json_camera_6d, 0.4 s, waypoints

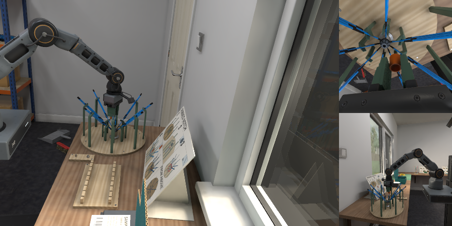R -277 1 1247, -13 92 38, -27 33 -90, 21. Base. Camera 664, 13 -91 -38
{"arm": {"position": [-0.277, 0.001, 1.247], "rotation": [0.954, 0.220, -0.202, -0.268, 0.332, -0.904], "gripper": 0.021}, "base": [0.000, 0.000, 0.000]}

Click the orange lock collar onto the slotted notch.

{"arm": {"position": [-0.276, 0.035, 1.292], "rotation": [0.955, 0.218, -0.203, -0.269, 0.338, -0.902], "gripper": 0.000}, "base": [0.000, 0.000, 0.000]}
